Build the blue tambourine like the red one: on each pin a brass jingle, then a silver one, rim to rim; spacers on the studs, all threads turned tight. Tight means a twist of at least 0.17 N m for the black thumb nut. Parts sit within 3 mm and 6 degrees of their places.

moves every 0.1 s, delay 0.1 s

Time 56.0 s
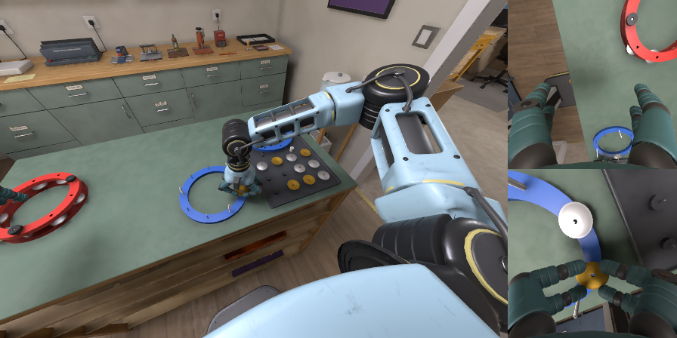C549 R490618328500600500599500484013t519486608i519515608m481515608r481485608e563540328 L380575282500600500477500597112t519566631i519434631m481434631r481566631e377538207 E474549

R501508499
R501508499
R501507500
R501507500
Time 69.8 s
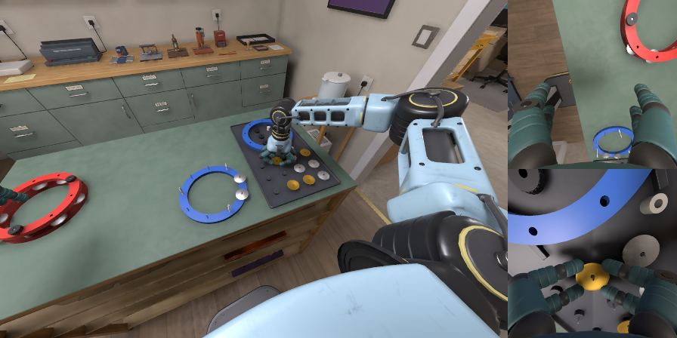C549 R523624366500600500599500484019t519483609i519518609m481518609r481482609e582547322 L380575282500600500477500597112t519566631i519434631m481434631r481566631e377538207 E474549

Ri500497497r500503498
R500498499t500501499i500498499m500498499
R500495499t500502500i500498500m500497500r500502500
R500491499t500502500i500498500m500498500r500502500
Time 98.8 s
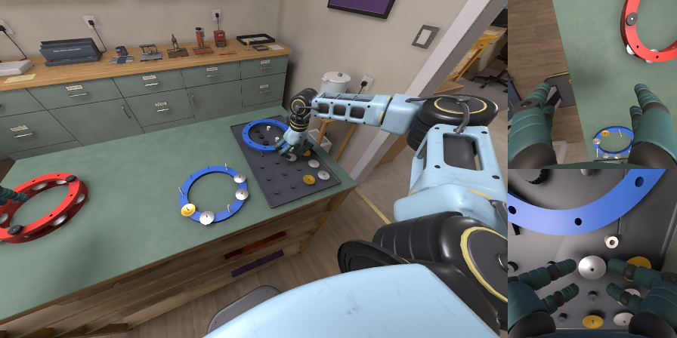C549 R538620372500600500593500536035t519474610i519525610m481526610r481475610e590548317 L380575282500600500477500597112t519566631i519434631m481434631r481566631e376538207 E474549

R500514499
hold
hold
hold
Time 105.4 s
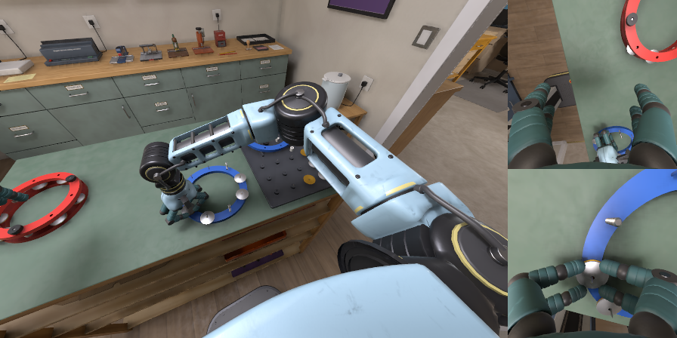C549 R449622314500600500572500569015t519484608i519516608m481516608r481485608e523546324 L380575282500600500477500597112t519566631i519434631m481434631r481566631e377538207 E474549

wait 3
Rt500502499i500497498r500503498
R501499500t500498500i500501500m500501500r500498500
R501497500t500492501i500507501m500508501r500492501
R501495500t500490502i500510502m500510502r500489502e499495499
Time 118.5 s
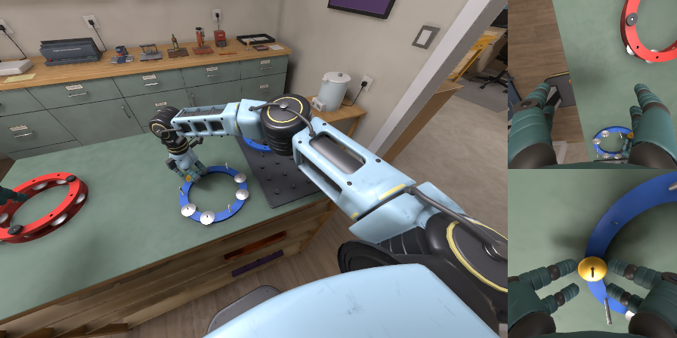C549 R445618346500600500585500448035t519474610i519526610m481526610r481475610e517548322 L380575281500600500477500597112t519566631i519434631m481434631r481566631e377538207 E474549

R552474507500509500500
R574482511500512500500
R586490513500514500500e581482519
R591496513499514500500e584485511
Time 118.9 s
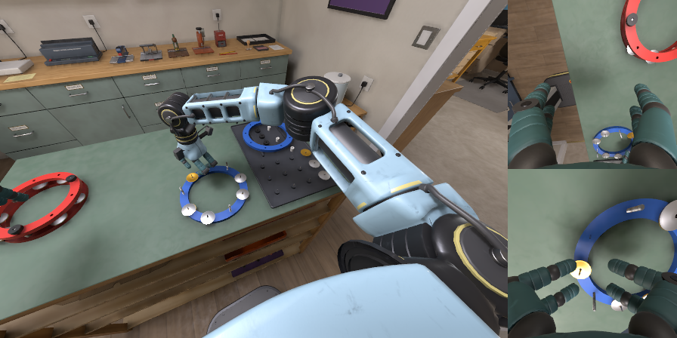C549 R459610348499600501580501441035t519474610i519526610m481526610r481475610e537542328 L380575281500600500477500597112t519566631i519434631m481434631r481566631e377538207 E474549

R593499513499515499500e582491504
R593500512499515499500e580496497
R593500512499515499500
R593500513499514499500
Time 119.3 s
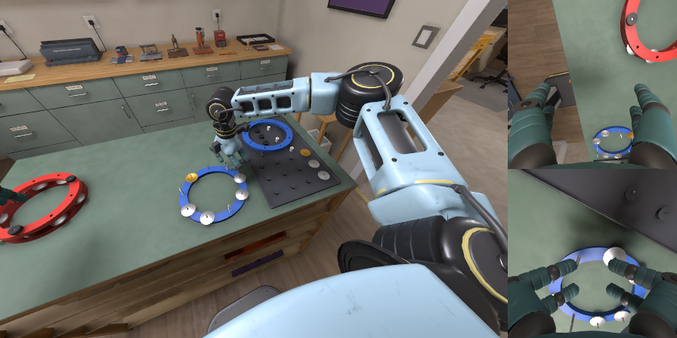C549 R487609352499600501570501429035t519474610i519526610m481526610r481475610e563539328 L380575281500600500477500597112t519566631i519434631m481434631r481566631e377538207 E474549

R593500513499514499500
R593501513499514499500
R593501513499515499500
R593501513499515499500
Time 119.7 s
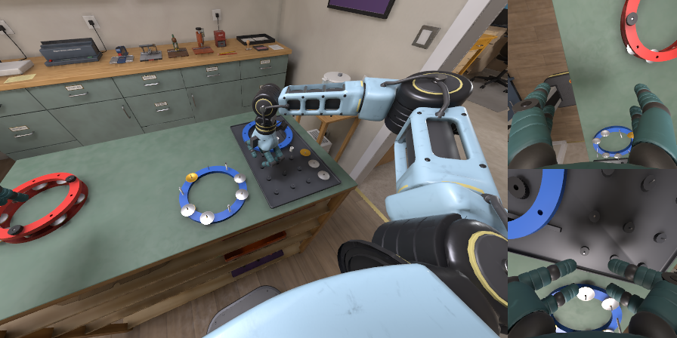C549 R515609357499600501559501419035t519474610i519526610m481526610r481475610e585543319 L380575281500600500477500597112t519566631i519434631m481434631r481566631e377538207 E474549

R592502513499515499500
R592505513500514499500
R587511512500514499500
R569519509500512499500
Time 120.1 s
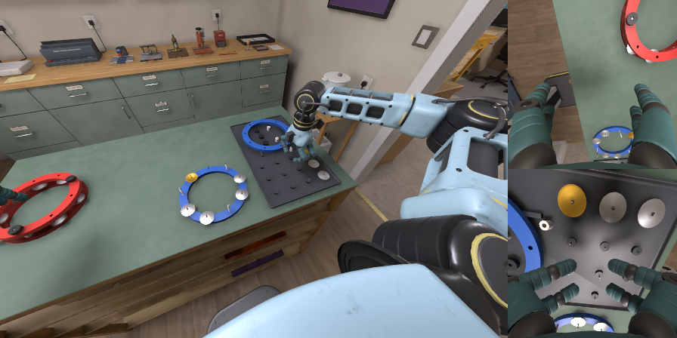C549 R543610361499600500545501411035t519474610i519526610m481526610r481475610e601549307 L380575282500600500477500597112t519566631i519434631m481434631r481566631e376538207 E474549

R547525505500510498500
R525521502
hold
R504505500
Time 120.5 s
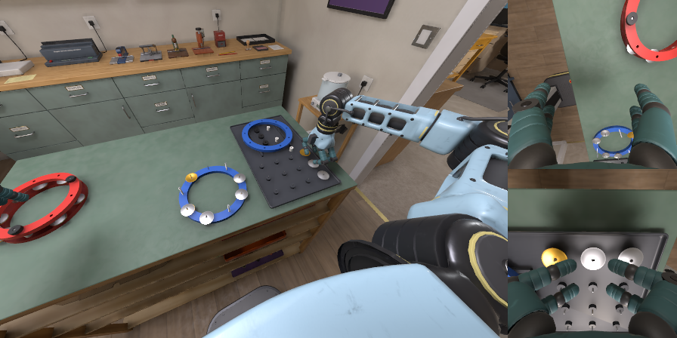C549 R557616363499600500537500407035t519474610i519526610m481526610r481475610e604552303 L380575282500600500477500597112t519566631i519434631m481434631r481566631e376538207 E474549

hold
R501500499500500500500
hold
R500501499
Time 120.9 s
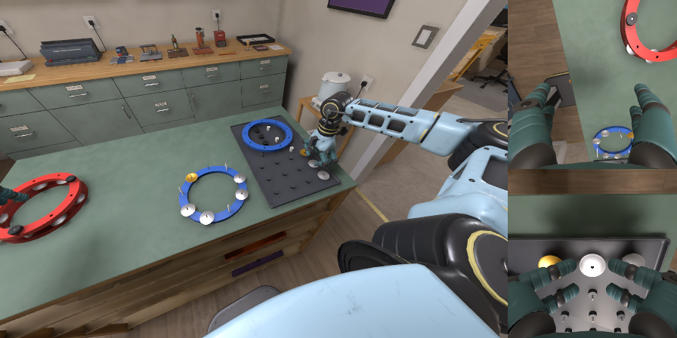C549 R558618363500600500536500407035t519474610i519526610m481526610r481475610e605552303 L380575282500600500477500597112t519566631i519434631m481434631r481566631e376538207 E474549

R500508499
R500516499
R500520499
R500520499
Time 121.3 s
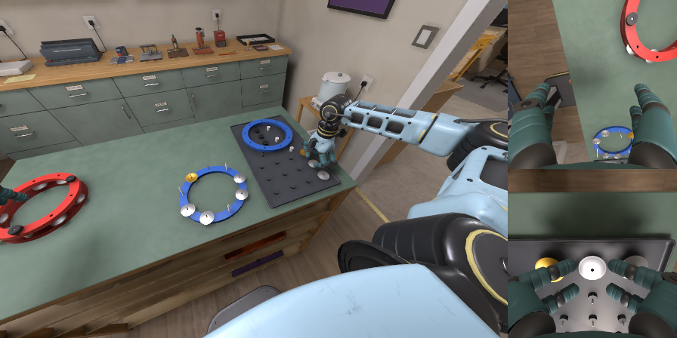C549 R558620363500600500536500407035t519474610i519526610m481526610r481475610e605552303 L380575282500600500477500597112t519566631i519434631m481434631r481566631e376538207 E474549

R500514499
hold
hold
hold
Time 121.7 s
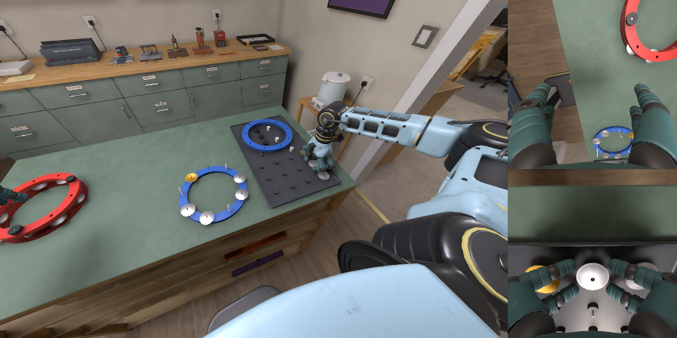C549 R558625363500600500536500407035t519474610i519526610m481526610r481475610e604553304 L380575282500600500477500597112t519566631i519434631m481434631r481566631e376538207 E474549

hold
hold
hold
R499499498
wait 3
R500500499
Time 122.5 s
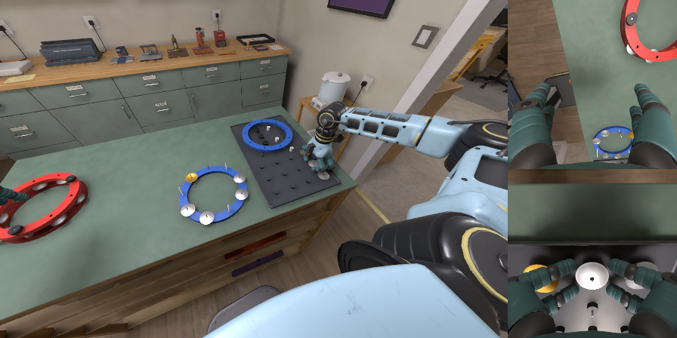C549 R558625363500600500536500407035t519474610i519526610m481526610r481475610e604553304 L380575282500600500477500597112t519566631i519434631m481434631r481566631e376538207 E474549

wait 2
Rt500503499i500496499m500496499r500503499
hold
Rr500503499
Rt500506499i500494499m500495499r500506499
Ri500495500m500495500
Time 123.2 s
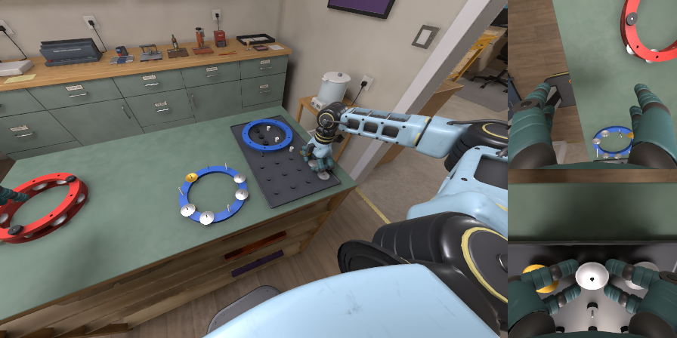C549 R558625363500600500536500407027t519478609i519522609m481522609r481478609e604553304 L380575282500600500477500597112t519566631i519434631m481434631r481566631e376538207 E474549

Rt500505500i500495500m500495500r500505500
Rt500501500i500499500m500499500r500501500
Rt500502498i500497497m500498498r500502498
Ri500496496m500497497r500503497
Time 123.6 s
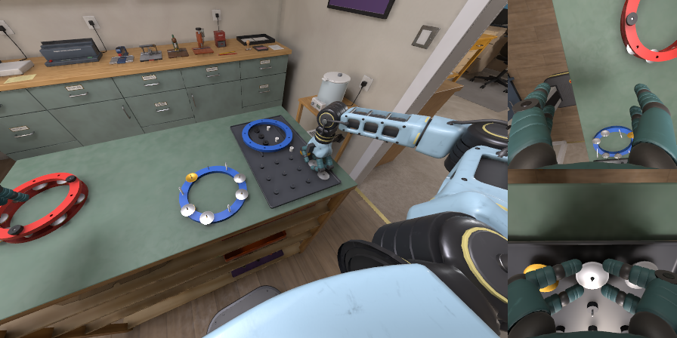C549 R558625363500600500536500407022t519481609i519520609m481519609r481481609e604553304 L380575282500600500477500597112t519566631i519434631m481434631r481566631e376538207 E474549

Ri500496497r500503498
R500499499t500502499i500496499m500497499r500503499
R500496499t500502499m500497499r500503499
R500493499
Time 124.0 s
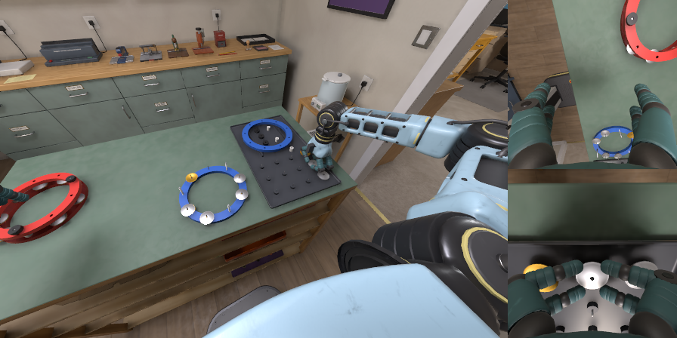C549 R558625363500600500536500407018t519483607i519517607m481517607r481483607e604553304 L380575282500600500477500597112t519566631i519434631m481434631r481566631e376538207 E474549

R500488499t500501500i500498500m500499500r500502500
R500483499
R500477499
R490471498500498500500t500502500m500498499
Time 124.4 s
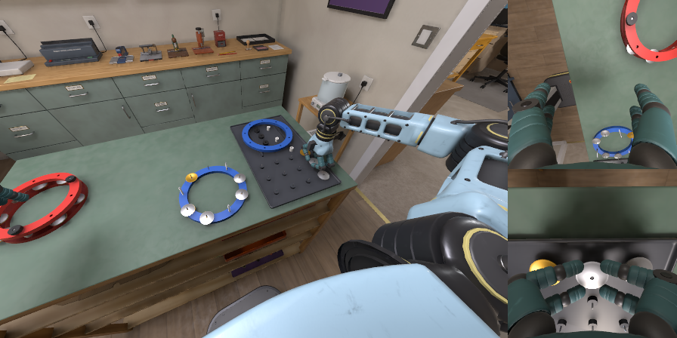C549 R558620363500600500536500407017t519483608i519517608m481517608r481483608e605552303 L380575282500600500477500597112t519566631i519434631m481434631r481566631e376538207 E474549

R472465495500495500500e491488510
R452467492500493500500e481482520
R435477489500491500500
R425488486500490500500
